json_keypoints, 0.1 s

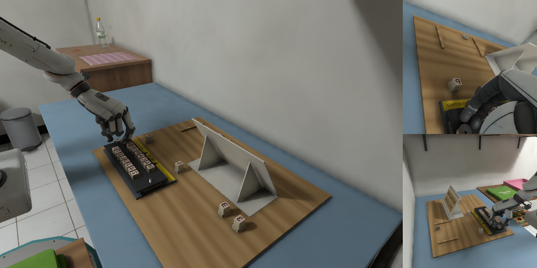R 486 -5 60, 0 0 -100, 76 -65 0, 33, tips 22 39 177, 33 93 178, 9 93 178, -14 57 94, -30 55 84. Base. Camera 295 -808 511, 51 71 -49, 82 -58 0
{"arm": {"points": [486.4, -5.1, 179.8, 465.9, 11.8, 59.9, 505.9, -22.6, 59.8], "thumb": [21.5, 39.4, 177.0], "index": [33.4, 93.3, 178.1], "middle": [8.9, 93.5, 177.9], "ring": [-13.8, 56.7, 93.8], "little": [-29.9, 55.4, 84.3]}, "base": [0.0, 0.0, 0.000]}

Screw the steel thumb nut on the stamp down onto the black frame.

{"arm": {"points": [487.5, -5.8, 177.9, 470.2, 7.1, 57.9, 503.8, -19.5, 57.9], "thumb": [21.5, 45.4, 177.0], "index": [33.4, 88.3, 178.1], "middle": [8.8, 88.5, 177.9], "ring": [-13.9, 56.7, 93.6], "little": [-29.6, 55.4, 84.2]}}
